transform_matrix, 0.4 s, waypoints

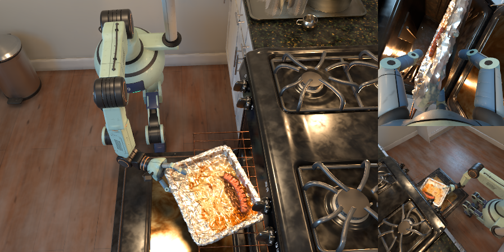R 508 245 246, 43 90 -1, -1 -1 -100, 79, tips 0 -48 147, 41 24 146, -41 24 146. Camera 1168 268 1467, -60 0 -80, 3 100 -2
matrix: 0.901 -0.013 0.433 0.508 -0.433 -0.010 0.901 0.245 -0.007 -1.000 -0.014 0.246; gripper: 0.079; thumb: 0.000 -0.048 0.147; index: 0.041 0.024 0.146; middle: -0.041 0.024 0.146

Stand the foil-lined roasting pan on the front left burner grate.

matrix: 0.901 -0.013 0.434 0.508 -0.434 -0.011 0.901 0.244 -0.007 -1.000 -0.016 0.246; gripper: 0.050; thumb: 0.000 -0.030 0.148; index: 0.030 0.017 0.146; middle: -0.029 0.017 0.146
